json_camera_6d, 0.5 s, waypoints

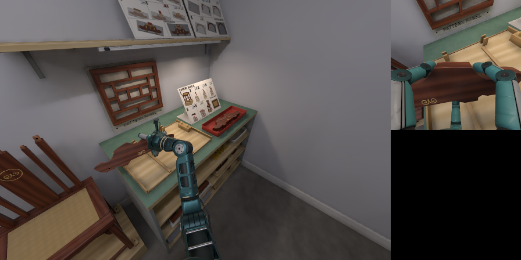R -226 55 687, -53 4 85, 78 40 47, 86, tips 0 -53 152, 40 23 152, -47 27 152. Base. Head 67 36. Camera 607, 0 -81 -59
{"arm": {"position": [-0.226, 0.055, 0.687], "rotation": [0.322, -0.914, 0.246, 0.784, 0.403, 0.472], "gripper": 0.086, "thumb": [0.000, -0.053, 0.152], "index": [0.040, 0.023, 0.152], "middle": [-0.047, 0.027, 0.152]}, "base": [0.000, 0.000, 0.000], "head": [1.168, 0.628]}

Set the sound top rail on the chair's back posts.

{"arm": {"position": [-0.227, 0.054, 0.685], "rotation": [0.325, -0.914, 0.243, 0.782, 0.404, 0.474], "gripper": 0.072, "thumb": [0.000, -0.035, 0.150], "index": [0.001, 0.012, 0.140], "middle": [-0.007, 0.013, 0.141]}, "base": [-0.149, -0.001, 0.003], "head": [1.166, 0.628]}
